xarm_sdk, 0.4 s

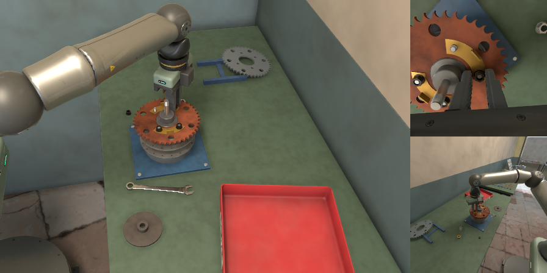R 600 54 124, 0 0 -100, 58 81 0, 17. Camera 487 -669 777, 18 66 -73, 97 -22 4
arm.set_servo_cartesian([600.2, 53.6, 123.9, 179.9, 0.0, 144.2])
arm.set_gripper_position(131)

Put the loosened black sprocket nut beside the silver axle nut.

arm.set_servo_cartesian([600.3, 54.2, 131.0, 179.9, 0.0, 138.2])
